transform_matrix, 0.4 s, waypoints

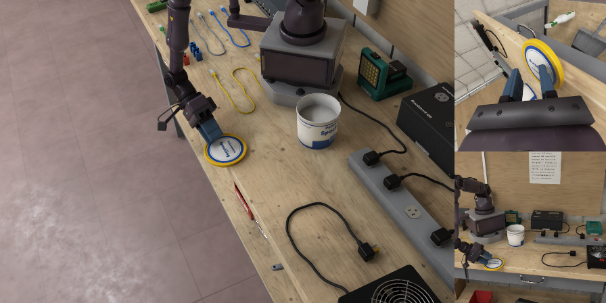R 320 -148 45, 42 70 -58, -36 -46 -81, 31. Camera 1055 271 908, -60 -31 -74, -37 92 -9
matrix: 0.833 -0.363 0.418 0.320 -0.550 -0.460 0.696 -0.148 -0.061 -0.810 -0.583 0.045; gripper: 0.031

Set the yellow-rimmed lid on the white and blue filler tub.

matrix: 0.905 -0.206 0.371 0.320 -0.420 -0.302 0.856 -0.187 -0.065 -0.931 -0.359 0.044
